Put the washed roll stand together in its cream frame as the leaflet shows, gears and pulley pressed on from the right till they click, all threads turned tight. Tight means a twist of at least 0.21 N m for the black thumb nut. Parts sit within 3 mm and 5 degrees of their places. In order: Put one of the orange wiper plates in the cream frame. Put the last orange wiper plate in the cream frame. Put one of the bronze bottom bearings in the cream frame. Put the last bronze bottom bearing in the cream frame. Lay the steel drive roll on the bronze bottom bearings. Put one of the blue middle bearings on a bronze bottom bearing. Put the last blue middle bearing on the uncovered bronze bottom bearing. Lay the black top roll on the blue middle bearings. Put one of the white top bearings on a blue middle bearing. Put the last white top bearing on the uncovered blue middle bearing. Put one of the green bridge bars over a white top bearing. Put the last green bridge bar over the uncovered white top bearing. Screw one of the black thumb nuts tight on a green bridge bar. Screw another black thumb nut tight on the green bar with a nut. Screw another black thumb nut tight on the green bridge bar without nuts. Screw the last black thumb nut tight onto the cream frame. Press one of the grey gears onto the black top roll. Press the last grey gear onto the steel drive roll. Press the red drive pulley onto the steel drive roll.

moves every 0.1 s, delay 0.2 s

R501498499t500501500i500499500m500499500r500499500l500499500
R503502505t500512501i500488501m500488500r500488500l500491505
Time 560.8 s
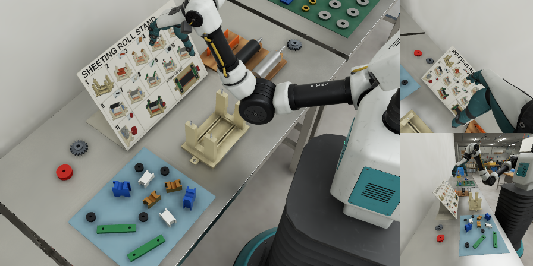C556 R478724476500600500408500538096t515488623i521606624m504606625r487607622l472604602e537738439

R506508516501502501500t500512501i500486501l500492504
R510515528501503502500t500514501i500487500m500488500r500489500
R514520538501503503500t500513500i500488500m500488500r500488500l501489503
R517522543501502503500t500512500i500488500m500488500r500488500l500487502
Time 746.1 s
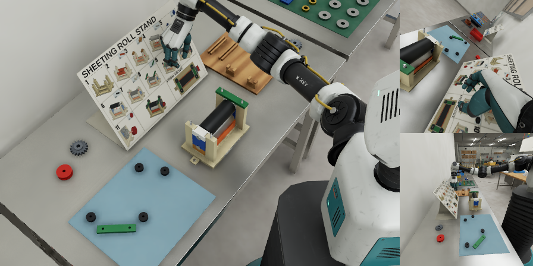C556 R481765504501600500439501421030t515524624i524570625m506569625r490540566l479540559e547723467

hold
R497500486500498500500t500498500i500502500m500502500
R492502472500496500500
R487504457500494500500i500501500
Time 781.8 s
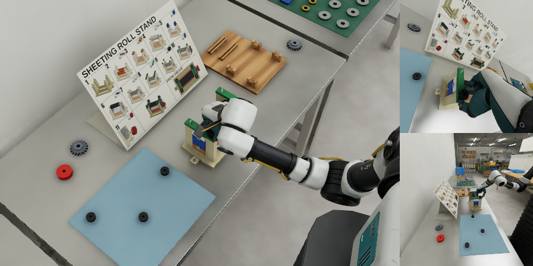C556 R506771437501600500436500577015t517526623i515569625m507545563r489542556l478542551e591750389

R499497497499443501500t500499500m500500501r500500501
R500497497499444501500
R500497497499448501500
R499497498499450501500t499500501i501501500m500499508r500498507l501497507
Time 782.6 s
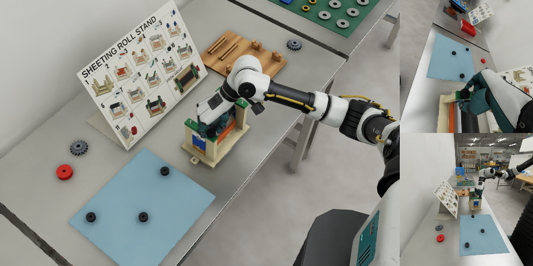C556 R506771437501600501417501444015t515527624i515571625m506543573r490540565l479539559e594730417

R499498498499451500500t501515496i502482496m500500497r500500497l501500497
R499497497500472500500t502520493i503478493
R501497498i502481494m500500497r500500497l501501497
R502497498500499500500t500521493i502481494m500500497r500500497
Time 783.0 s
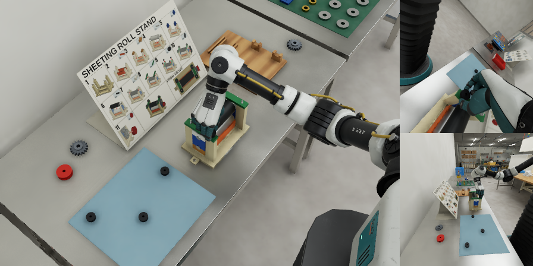C556 R505771437499600500465500406010t517530624i516566625m506543571r490540563l479539557e574729414

Rt499514496i502487497m500500497l500500498
Rt499507498i502493499m500500497r500501497l500500498
R500498498500503500500m500500497l500500498
R500498498500521500500t500510497i501490497m500500497r500501497l500501498
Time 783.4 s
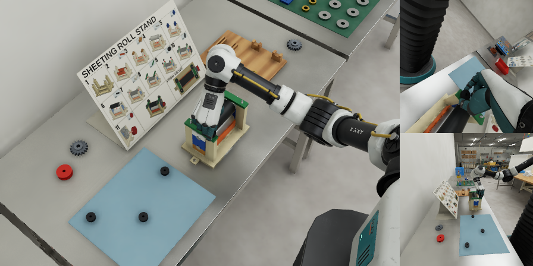C556 R506771437499600500466500406010t516530624i516567625m506543568r490540560l479540554e574729414

R501498499501542500500t499509498i500493498m500500497l500501498
R502498499500553500500r500501498
R501498499500553501500t500511497i501490497m500501498l500501499
R500498499500551501500t502512497i502487497r500501499
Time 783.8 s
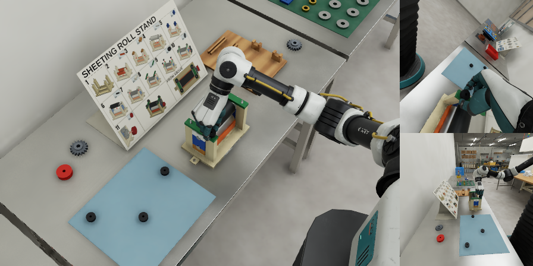C556 R506771437500600501428501431010t515530624i515567625m506543564r490541557l478541552e590730416

R499498499500549501500t502514496i502484496m500501499r500501499
R499498500500548501500t502516495i502482495
R499498500500551500500t501517494i502481494
R500498500500553500500
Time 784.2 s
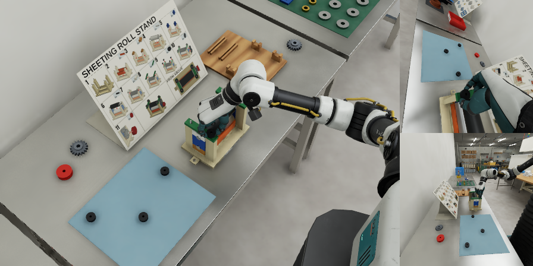C556 R506771437500600500400500493010t516531624i515567625m506545563r490543556l478542551e604733413

R500498500501556500500
R500498500501557500500t500518494i503481494
R500498501501559499500t500519493
R500498501501559499500i504480493
